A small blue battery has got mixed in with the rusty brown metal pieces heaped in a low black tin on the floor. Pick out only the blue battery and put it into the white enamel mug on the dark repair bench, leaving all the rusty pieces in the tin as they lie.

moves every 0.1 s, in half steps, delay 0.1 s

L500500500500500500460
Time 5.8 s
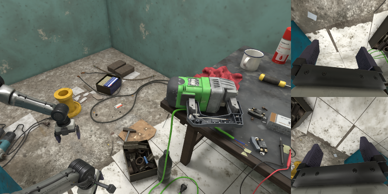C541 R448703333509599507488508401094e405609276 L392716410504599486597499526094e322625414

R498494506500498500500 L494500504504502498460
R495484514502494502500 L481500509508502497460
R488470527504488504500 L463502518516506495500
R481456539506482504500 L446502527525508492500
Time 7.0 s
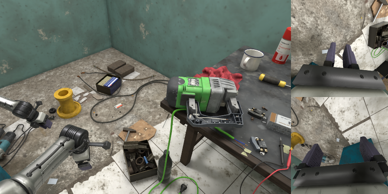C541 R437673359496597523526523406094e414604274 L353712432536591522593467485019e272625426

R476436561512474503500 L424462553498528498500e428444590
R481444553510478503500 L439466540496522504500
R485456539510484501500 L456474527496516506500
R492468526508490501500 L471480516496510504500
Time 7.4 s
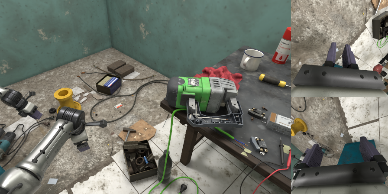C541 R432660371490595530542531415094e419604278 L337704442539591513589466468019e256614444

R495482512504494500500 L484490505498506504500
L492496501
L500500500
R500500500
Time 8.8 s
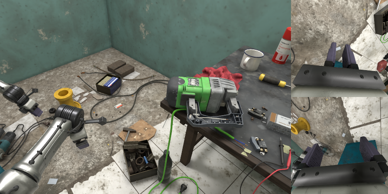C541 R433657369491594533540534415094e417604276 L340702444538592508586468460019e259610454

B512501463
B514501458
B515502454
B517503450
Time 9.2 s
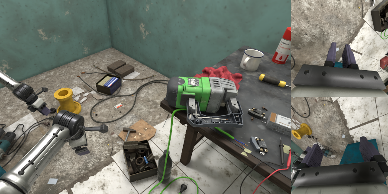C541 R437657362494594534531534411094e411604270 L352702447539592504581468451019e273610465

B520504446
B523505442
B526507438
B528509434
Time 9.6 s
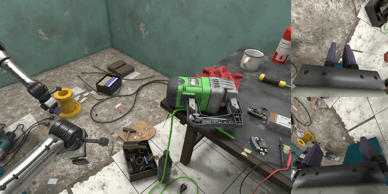C541 R440657351500594534517534407094e401604265 L370702448539592498573468439019e295610479

B530511431
B531514428
B533517425
B535520422
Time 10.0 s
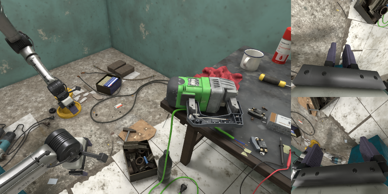C541 R444657341507594533498534406094e388604264 L395702450538592490559468426019e327610495

B537524420
B537527418
B537530416
B536534415
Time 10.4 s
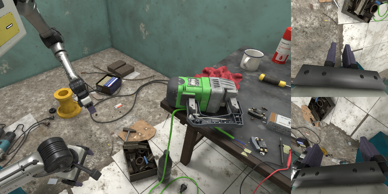C541 R445657333514594531476534409094e372604271 L423702450534592482540468414019e367610510

B535538414
B534541412
B531543412
B528546411
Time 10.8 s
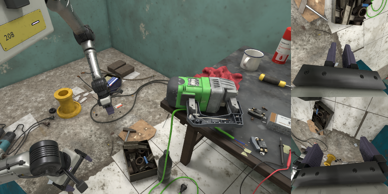C541 R442657329522594526453534418094e356604288 L450702448529592474517468407019e412610520

B526548411
B523549412
B519550412
B515550412
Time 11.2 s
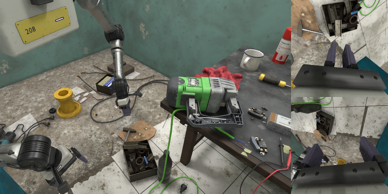C541 R436657331528594520434534433094e342604314 L475702444521592467492468406019e456610524

B511550413
B508549415
B505547417
B502545419
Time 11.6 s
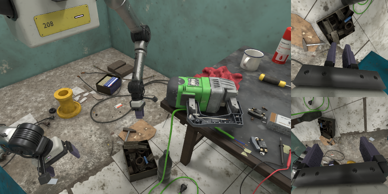C541 R426657339532594512419534452094e331604347 L493702439512592463468468411019e495610520

B499542421
B497539423
B495536426
B493533429
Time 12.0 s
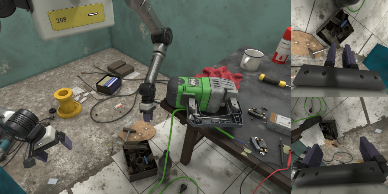C541 R415657351534594504410534473094e324604380 L503702432503592461448468421019e525610511

B492530432
B492527435
B491523439
B491520443
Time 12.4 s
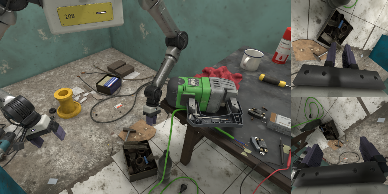C541 R404657365534594497406534492094e321604412 L507702426495592461433468433019e544610498

B492518447
B492515451
B492513455
B493511459
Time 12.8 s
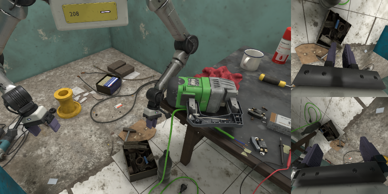C541 R395657376533594492406534507094e321604436 L506702421488592463423468445019e554610486

B494509464
B495507469
B495506474
B496505479
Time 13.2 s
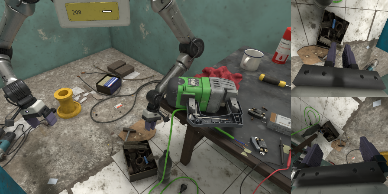C541 R388657386532594488408534518094e322604456 L504702417484592464417468454019e559610475

B497504483
B498502488
B499501494
hold
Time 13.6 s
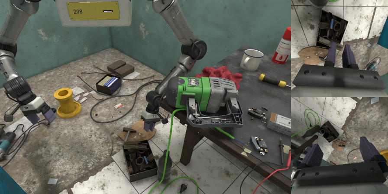C541 R386657390531594487408534522094e322604461 L503702415483592465415468458019e561610472

hold
hold
hold
hold
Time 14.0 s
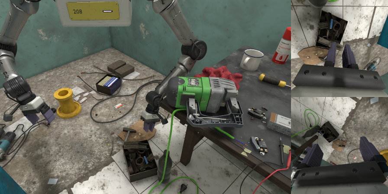C541 R385657390531594487408534522094e322604461 L502702415482592465415468458019e561610472

R500506500e500506500 L500506500e500506500
R500518500e500518500 L500518500e500518500
R500532500e500532500 L500532500e500532500
R500544500e500542500 L500544500e497542500
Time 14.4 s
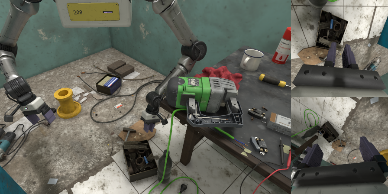C541 R385659390531594486408534522094e322605461 L502704415482592465415468458019e561611472

R500552500e503546500 L500552500e494548499
R500550500e503544500 L500550500e494546499
R500546500e501542502 L500544500e497542500
R500538500e500540500 L500538500e502540499
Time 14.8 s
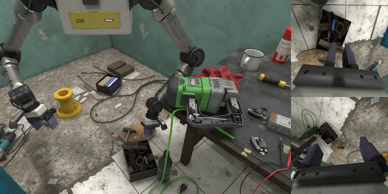C541 R385669390531594487408534522094e323614461 L502714415482592465415468458019e560621472

R500538500e499540498 L500538500e503540500
R500540500e499542498 L502540499e501542502
R500544500e500544500 L500544500e500544500
R500544500e500544500 L500546500e500544500
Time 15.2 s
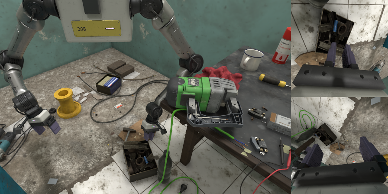C541 R385678390531594487408534522094e323623461 L502723415482592465415468458019e560630472

R500544500e500544500 L500544500e500544500
R500542500e500544500 L500542500e500542500
R500542500e500542500 L500542500e500542500
R500536500e499540498 L500538500e503540500
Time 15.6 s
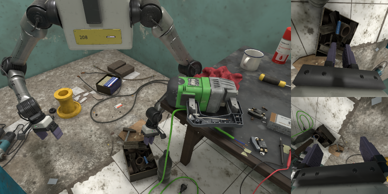C541 R385687390531594487408534522094e323633461 L502733415482592465415468458019e560639472

R500528500e496538498 L500528500e508536501
R499514498e497524500 L501514502
hold
hold
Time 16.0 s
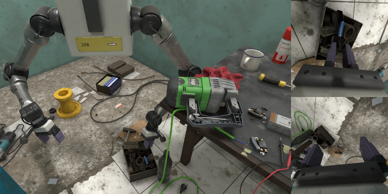C541 R385693390531594486408534522094e322640461 L502738415483592465415468458019e561646472

hold
hold
L499502498499500506500
L500504500499500511500
